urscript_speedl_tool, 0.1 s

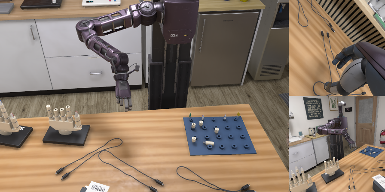R -77 823 938, -1 100 -1, 20 -1 -98, 37, tips 13 15 104, 20 64 105, 5 64 105, -8 34 56, -18 33 50. Base. Camera 1877, 0 63 77, 100 0 0

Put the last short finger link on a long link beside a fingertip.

speedl(in_tool([0.211, 0.013, 0.093, 0.02, 0.02, -0.14]), a=5)
rq_move(140)
set_thumb([0.000, 0.000, 0.000])
set_index([0.000, 0.000, 0.000])
set_middle([0.000, 0.000, 0.000])
set_ring([0.000, 0.000, 0.000])
set_little([0.000, 0.000, 0.000])
set_base([0.000, 0.000, 0.00])
